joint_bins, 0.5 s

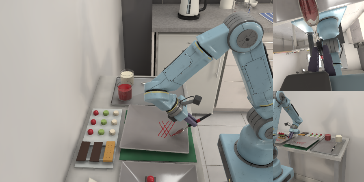R joints -5 21 -2 117 -29 108 -31, 343 36 100, -74 4 -68, -6 -100 0, 9. Torso joints 434. Camera 507 718 728, 6 -81 -58, -100 -6 -2

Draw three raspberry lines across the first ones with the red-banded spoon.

129 128 127 133 127 127 127 1 128
